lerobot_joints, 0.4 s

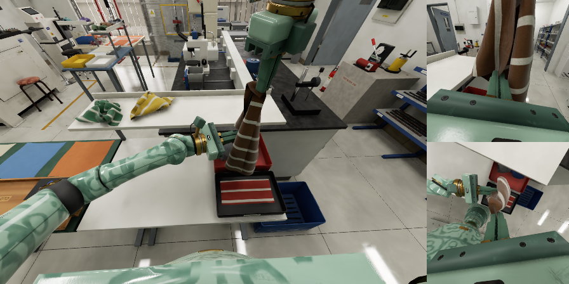R joints 137 32 -106 102 157 -107 65, 405 -128 542, 10 1 -99, 57 -82 5, 2. L joints 50 26 -70 104 82 -13 -34, 443 -105 350, 28 -96 -5, -94 -27 -20, 2. Torso joints 452. Base. Head -3 48. Camera 112 -4 688, 67 -3 -74, -5 -100 0
{"right_j1.pos": 137.4, "right_j2.pos": 31.6, "right_j3.pos": -106.4, "right_j4.pos": 102.1, "right_j5.pos": 157.1, "right_j6.pos": -107.5, "right_j7.pos": 65.0, "right_grip.pos": 2, "left_j1.pos": 49.8, "left_j2.pos": 26.0, "left_j3.pos": -69.6, "left_j4.pos": 104.4, "left_j5.pos": 81.6, "left_j6.pos": -13.0, "left_j7.pos": -33.9, "left_grip.pos": 2, "t1.pos": 452.3, "forward.pos": 0.0, "left.pos": 0.0, "turn_left.pos": 0.0, "pan.pos": -2.9, "tilt.pos": 47.9}

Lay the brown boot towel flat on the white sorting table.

{"right_j1.pos": 136.9, "right_j2.pos": 31.8, "right_j3.pos": -106.0, "right_j4.pos": 102.3, "right_j5.pos": 156.7, "right_j6.pos": -107.5, "right_j7.pos": 63.8, "right_grip.pos": 1, "left_j1.pos": 49.7, "left_j2.pos": 26.7, "left_j3.pos": -68.3, "left_j4.pos": 105.5, "left_j5.pos": 79.0, "left_j6.pos": -16.1, "left_j7.pos": -29.5, "left_grip.pos": 0, "t1.pos": 452.3, "forward.pos": 0.0, "left.pos": -0.2, "turn_left.pos": 0.0, "pan.pos": -3.1, "tilt.pos": 48.0}
